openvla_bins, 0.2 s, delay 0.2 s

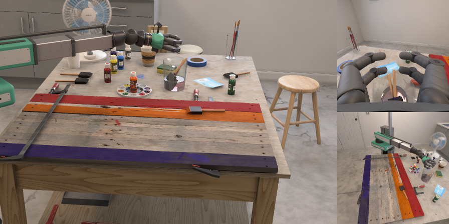R 59 -324 2219, 96 9 28, 22 42 -88, 26, tips 18 -21 130, 18 21 131, -18 21 130, -18 -20 131. Camera 874, 3 -91 -42

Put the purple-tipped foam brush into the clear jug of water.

93 130 121 128 125 127 133 128 120 139 128 140 141 128 140 141 128 116 141
